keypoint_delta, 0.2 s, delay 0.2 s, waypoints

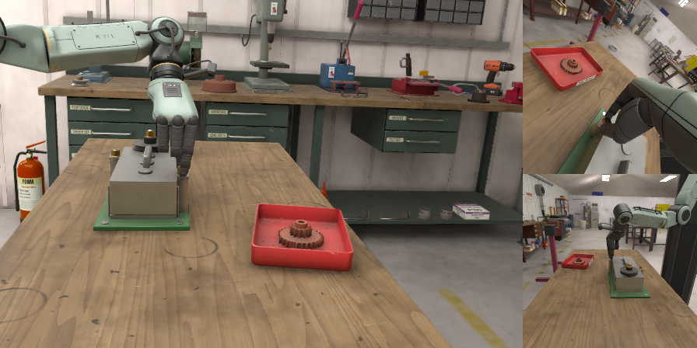R -139 260 990, 1 100 1, 28 0 -96, 3, tips 21 41 148, 22 70 151, 8 54 76, -14 52 67. Base. Camera 364, 1 26 96, 100 -6 0

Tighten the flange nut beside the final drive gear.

R501499502506500493491500500t502512496i502487496m500499500r500500500 B500500500
